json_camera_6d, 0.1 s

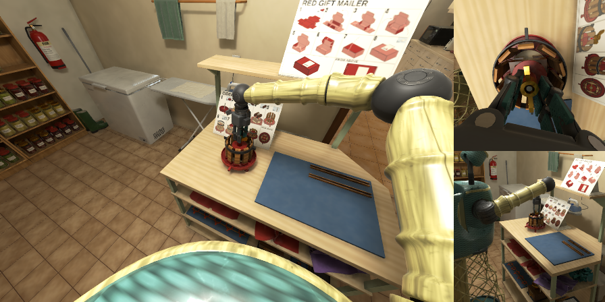R 69 -75 831, 1 73 68, 77 -44 46, 29. Base. Camera 713, 0 -72 -69
{"arm": {"position": [0.069, -0.075, 0.831], "rotation": [-0.635, -0.522, 0.569, 0.772, -0.443, 0.455], "gripper": 0.029}, "base": [0.000, 0.000, 0.000]}

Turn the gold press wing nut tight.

{"arm": {"position": [0.070, -0.074, 0.831], "rotation": [-0.551, -0.565, 0.614, 0.834, -0.385, 0.395], "gripper": 0.000}, "base": [0.000, 0.000, 0.000]}
